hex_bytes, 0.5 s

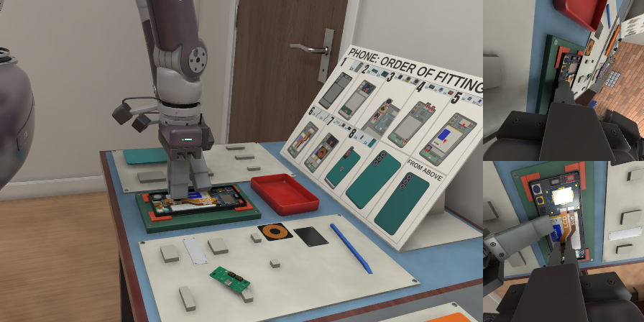R -82 326 643, 0 100 0, 37 0 -93, 9. L -44 334 684, 37 59 -72, 28 -81 -52, 0. Base. Camera 362, 3 38 92, 100 -8 0

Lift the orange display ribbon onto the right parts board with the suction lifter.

7FF801750800800800FF5800801801800800800FF5800800800
